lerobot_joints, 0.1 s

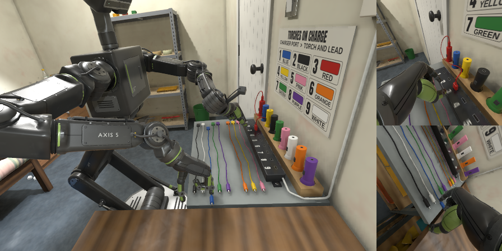R joints 44 92 -70 128 46 -43 26, 367 -377 823, 2 -26 -97, 91 41 -9, 48, tips 15 3 125, 15 90 125, 6 43 74, -10 40 66, -21 39 59. L joints 78 -9 -99 67 40 -115 168, 546 -14 869, 54 8 -84, -6 -99 -14, 9, tips 16 -29 124, 15 -65 125, 6 -42 70, -10 -41 62, -21 -39 56. Torso joints 382. Base. Camera 440 -769 1241, -17 88 -44, 99 13 -11
{"right_j1.pos": 43.8, "right_j2.pos": 91.6, "right_j3.pos": -70.1, "right_j4.pos": 127.5, "right_j5.pos": 46.2, "right_j6.pos": -43.1, "right_j7.pos": 25.7, "right_grip.pos": 50, "right_thumb_x.pos": 15.0, "right_thumb_y.pos": 3.5, "right_thumb_z.pos": 124.6, "right_index_x.pos": 15.0, "right_index_y.pos": 90.5, "right_index_z.pos": 125.4, "right_middle_x.pos": 6.4, "right_middle_y.pos": 43.4, "right_middle_z.pos": 74.2, "right_ring_x.pos": -10.2, "right_ring_y.pos": 40.1, "right_ring_z.pos": 65.9, "right_little_x.pos": -21.4, "right_little_y.pos": 38.8, "right_little_z.pos": 59.4, "left_j1.pos": 77.5, "left_j2.pos": -9.5, "left_j3.pos": -98.8, "left_j4.pos": 66.7, "left_j5.pos": 40.0, "left_j6.pos": -115.3, "left_j7.pos": 168.0, "left_grip.pos": 10, "left_thumb_x.pos": 16.2, "left_thumb_y.pos": -29.3, "left_thumb_z.pos": 124.2, "left_index_x.pos": 15.3, "left_index_y.pos": -65.2, "left_index_z.pos": 125.3, "left_middle_x.pos": 6.2, "left_middle_y.pos": -42.0, "left_middle_z.pos": 70.3, "left_ring_x.pos": -9.9, "left_ring_y.pos": -41.0, "left_ring_z.pos": 61.8, "left_little_x.pos": -21.2, "left_little_y.pos": -39.4, "left_little_z.pos": 56.5, "t1.pos": 382.1, "forward.pos": 0.0, "left.pos": 0.0, "turn_left.pos": 0.0}

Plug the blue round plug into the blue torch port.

{"right_j1.pos": 43.8, "right_j2.pos": 91.5, "right_j3.pos": -70.1, "right_j4.pos": 127.4, "right_j5.pos": 46.1, "right_j6.pos": -43.1, "right_j7.pos": 25.7, "right_grip.pos": 50, "right_thumb_x.pos": 15.8, "right_thumb_y.pos": 2.9, "right_thumb_z.pos": 124.4, "right_index_x.pos": 15.0, "right_index_y.pos": 89.6, "right_index_z.pos": 125.6, "right_middle_x.pos": 6.4, "right_middle_y.pos": 43.7, "right_middle_z.pos": 73.8, "right_ring_x.pos": -10.2, "right_ring_y.pos": 40.0, "right_ring_z.pos": 66.0, "right_little_x.pos": -21.1, "right_little_y.pos": 38.8, "right_little_z.pos": 59.4, "left_j1.pos": 81.5, "left_j2.pos": -7.5, "left_j3.pos": -103.1, "left_j4.pos": 72.5, "left_j5.pos": 45.5, "left_j6.pos": -115.2, "left_j7.pos": 163.4, "left_grip.pos": 11, "left_thumb_x.pos": 15.2, "left_thumb_y.pos": -28.3, "left_thumb_z.pos": 124.3, "left_index_x.pos": 15.0, "left_index_y.pos": -65.3, "left_index_z.pos": 125.2, "left_middle_x.pos": 6.3, "left_middle_y.pos": -42.0, "left_middle_z.pos": 72.3, "left_ring_x.pos": -9.9, "left_ring_y.pos": -41.0, "left_ring_z.pos": 63.7, "left_little_x.pos": -21.2, "left_little_y.pos": -39.4, "left_little_z.pos": 58.5, "t1.pos": 382.5, "forward.pos": -0.1, "left.pos": 0.0, "turn_left.pos": 0.0}
